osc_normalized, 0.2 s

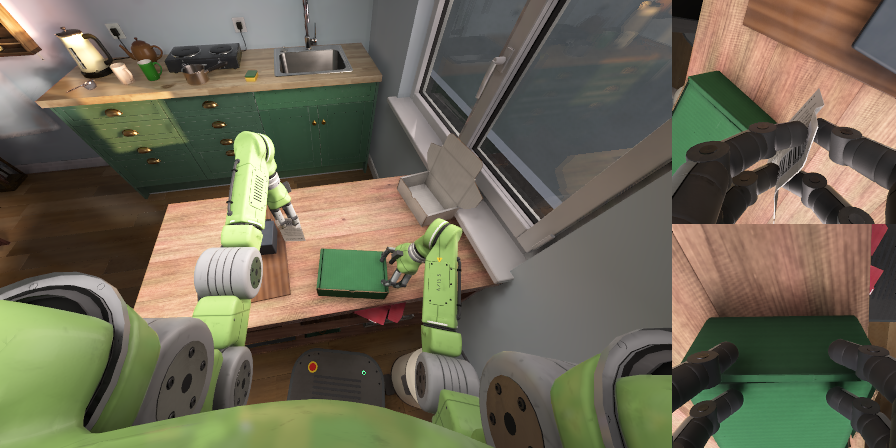R 418 -140 865, 1 35 -94, -100 -4 -2, 60, tips 19 -38 146, 18 38 147, -18 38 147, -18 -38 146. L 498 199 984, -20 -21 -96, 74 61 -29, 0, tips 19 22 144, 18 7 139, -18 -8 147, -18 2 145. Base. Camera 102 7 1576, 57 5 -82, 9 -100 0

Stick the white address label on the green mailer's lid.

[0.001, -0.002, -0.001, 0.000, 0.000, 0.000, 0.05, 0.000, 0.000, 0.000, 0.000, 0.000, 0.000, 0.000, 0.000, 0.000, 0.000, 0.000, 0.000, -0.072, -0.220, -0.009, -0.029, 0.029, 0.214, 1.00, 0.000, 0.000, 0.000, 0.000, 0.000, 0.000, 0.000, 0.000, 0.000, 0.000, 0.000, 0.000, 0.000, 0.000, 0.000]
